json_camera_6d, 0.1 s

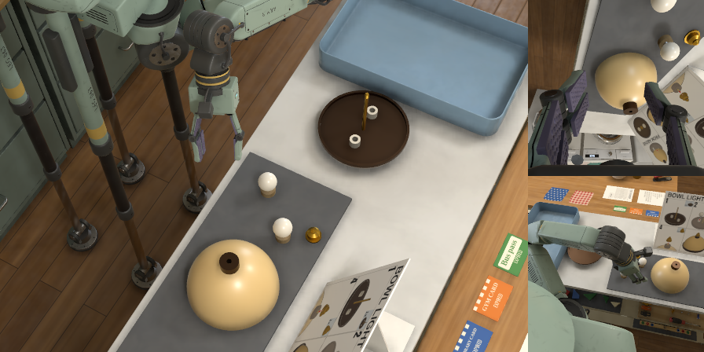R -88 -50 1699, 4 84 54, 99 5 -16, 62. Camera 2452, -4 -52 -86
{"arm": {"position": [-0.088, -0.050, 1.699], "rotation": [0.166, -0.539, 0.826, 0.985, 0.054, -0.163], "gripper": 0.062}}

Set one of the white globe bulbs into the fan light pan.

{"arm": {"position": [-0.049, -0.051, 1.739], "rotation": [0.014, -0.621, 0.783, 0.990, -0.101, -0.098], "gripper": 0.062}}
